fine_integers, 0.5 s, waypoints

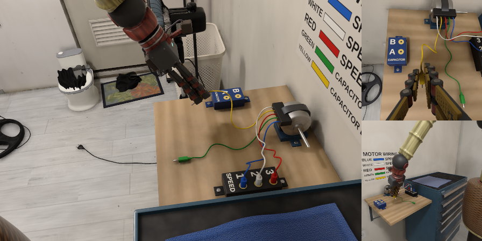R 594 384 106, 50 -19 -85, -15 -98 13, 11. Camera 441 -215 618, 11 70 -70, 97 -24 -9
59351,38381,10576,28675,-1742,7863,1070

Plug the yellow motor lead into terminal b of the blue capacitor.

67271,41032,10436,26382,-1555,14419,0
